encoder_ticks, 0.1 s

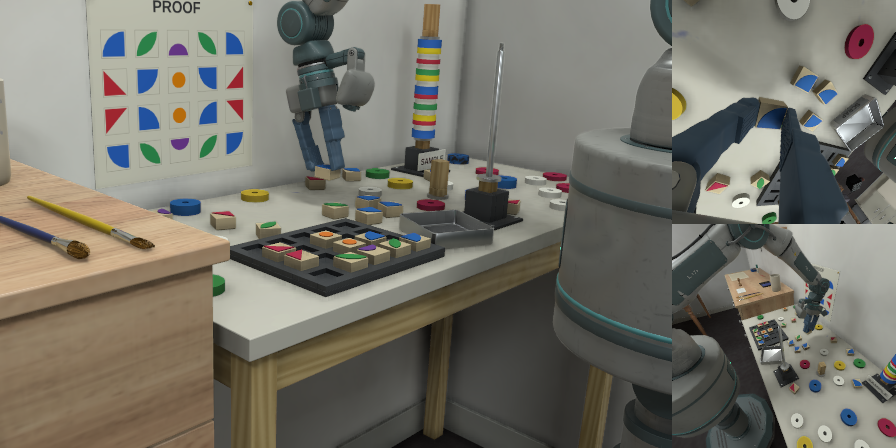R joints 3 57 78 -2 62 -94, 618 -43 85, -29 -1 -96, -96 -3 29, 32. Torso joints 229. Base. Camera -150 1013 348, 56 -78 -28, -81 -59 4
2087,2699,2931,2027,2749,976,32,229,0,0,2048

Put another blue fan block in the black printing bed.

2045,2648,3024,2046,2715,1023,0,229,0,0,2048
